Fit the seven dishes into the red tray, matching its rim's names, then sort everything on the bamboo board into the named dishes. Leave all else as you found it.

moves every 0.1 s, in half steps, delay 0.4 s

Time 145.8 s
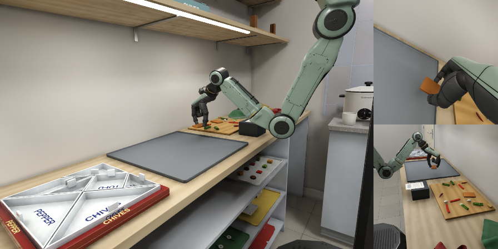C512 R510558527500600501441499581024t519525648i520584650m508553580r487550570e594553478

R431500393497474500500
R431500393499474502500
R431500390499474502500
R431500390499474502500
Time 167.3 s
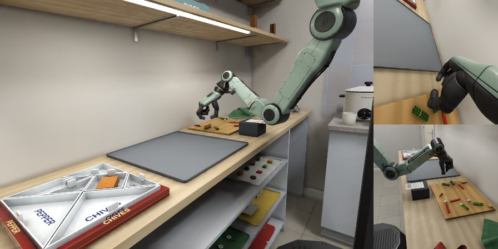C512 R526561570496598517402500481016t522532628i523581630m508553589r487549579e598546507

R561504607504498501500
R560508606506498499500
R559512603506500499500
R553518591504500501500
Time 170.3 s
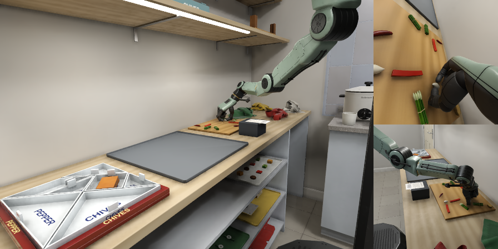C512 R560578632494597523403500474009t522537629i524576630m508553589r487549579e610512548

Rt500499500i500499501
Rt500501499i500499500
Rt500502498i500498499m500500496r500500496
hold
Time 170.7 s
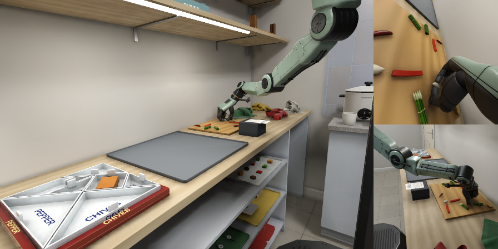C512 R560578632494597524403500474004t522539629i524571630m508553589r487549579e610512548

R500500500t500503499i500497499m500500496
R500492500m500500496r500500497
R500482500m500500496r500500497
R500476500t500503500m500500496r500500497
R501476498i500498500m500500497r500501497
R500480500
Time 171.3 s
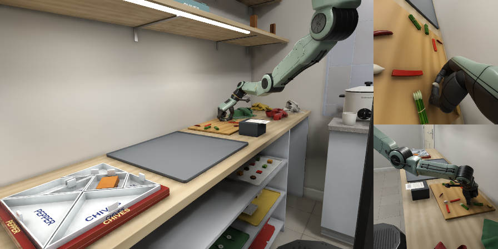C512 R561578632494597523403500474003t522539628i524570630m508553585r487549576e610512548

R500490500t501503499i501497499r500501498
Ri501496499m500501499r500501499
hold
hold
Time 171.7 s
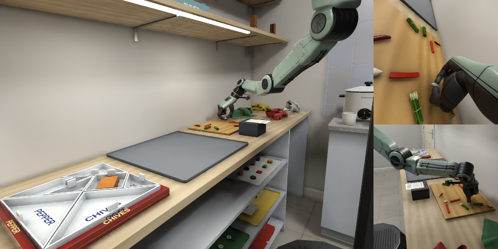C512 R561574632494597524403500474001t522541628i524569630m508553580r487549572e611513547

R495478489
R488460475500502500500t500502499i500498498m500499501
R480464456498504499500m500499502r500500501
R473476442496506499500r500499502
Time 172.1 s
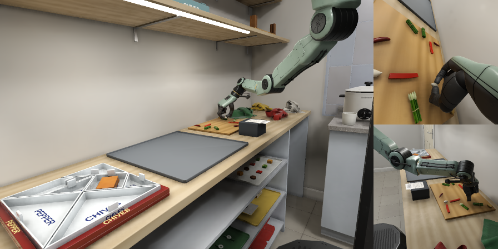C512 R561573632494597523403500474001t522541629i525568631m508554579r487550570e611513547

R470480435t500503499i500497499
R465486424497506500500
R461492413496508499500m500500499r500501499
R454496402496508499500
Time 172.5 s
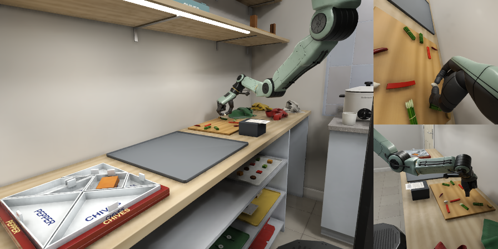C512 R558566627494597523403500476001t522541629i525568630m508553580r487551570e610520543

R450498391496508499500t501503499i501496498
R447502384496510499500r500500499
R446502383496510499500
R446502383496510499500
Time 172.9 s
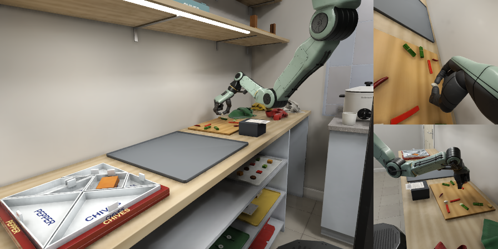C512 R551563610496598522402500481000t522541629i524568631m508553581r487550572e607532530

R447500384494510498500
R447500384493510500500
R447500384494508501500
R449500385496508499500
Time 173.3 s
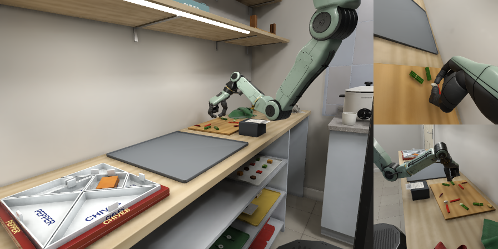C512 R539563585498598520401500488000t522541629i525568631m508553580r487550570e604544513

R447500384496510499500
R447500384496510502500
R447500384496508502500
R449500385494508501500
